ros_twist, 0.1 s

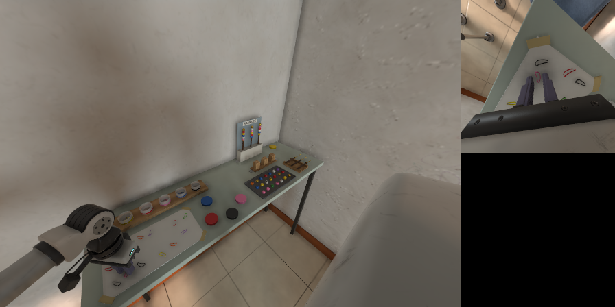R 608 52 23, 0 0 -100, 70 71 0, 19. Base. Camera 241 -56 553, 67 -54 -51, -62 -78 0

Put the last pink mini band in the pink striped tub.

twist: {linear: {x: -0.002, y: 0.000, z: -0.054}, angular: {x: 0.00, y: 0.00, z: 0.00}}
gripper: {position: 0.019}
cmd_vel: {linear: {x: 0.000, y: 0.000}, angular: {z: 0.00}}
